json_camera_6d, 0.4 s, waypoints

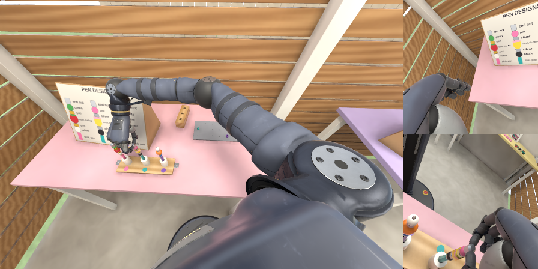R -277 50 548, 1 61 79, -10 79 -61, 1, tips 17 34 105, 18 58 107, 6 43 70, -10 40 62, -21 40 57. L -514 69 174, 0 62 79, 56 65 -51, 96, tips 15 12 123, 21 -106 124, 4 -106 125, -13 -107 122, -28 -104 102. Base. Head -34 52. Camera 621, 0 -62 -79
{"right": {"position": [-0.277, 0.050, 0.548], "rotation": [0.995, 0.070, -0.067, -0.096, 0.786, -0.610], "gripper": 0.001, "thumb": [0.017, 0.034, 0.105], "index": [0.018, 0.058, 0.107], "middle": [0.006, 0.043, 0.070], "ring": [-0.010, 0.040, 0.062], "little": [-0.021, 0.040, 0.057]}, "left": {"position": [-0.514, 0.069, 0.174], "rotation": [0.828, -0.442, 0.346, 0.561, 0.650, -0.513], "gripper": 0.096, "thumb": [0.015, 0.012, 0.123], "index": [0.021, -0.106, 0.124], "middle": [0.004, -0.106, 0.125], "ring": [-0.013, -0.107, 0.122], "little": [-0.028, -0.104, 0.102]}, "base": [0.000, 0.000, 0.000], "head": [-0.595, 0.904]}

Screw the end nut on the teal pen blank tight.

{"right": {"position": [-0.276, 0.047, 0.550], "rotation": [0.621, 0.616, -0.484, -0.784, 0.491, -0.381], "gripper": 0.000, "thumb": [0.018, 0.043, 0.102], "index": [0.019, 0.050, 0.103], "middle": [0.006, 0.044, 0.066], "ring": [-0.010, 0.040, 0.059], "little": [-0.021, 0.040, 0.055]}, "left": {"position": [-0.514, 0.069, 0.174], "rotation": [0.828, -0.442, 0.346, 0.561, 0.650, -0.512], "gripper": 0.096, "thumb": [0.015, 0.012, 0.123], "index": [0.021, -0.106, 0.124], "middle": [0.004, -0.106, 0.125], "ring": [-0.013, -0.107, 0.122], "little": [-0.028, -0.104, 0.102]}, "base": [0.000, 0.000, 0.000], "head": [-0.595, 0.904]}
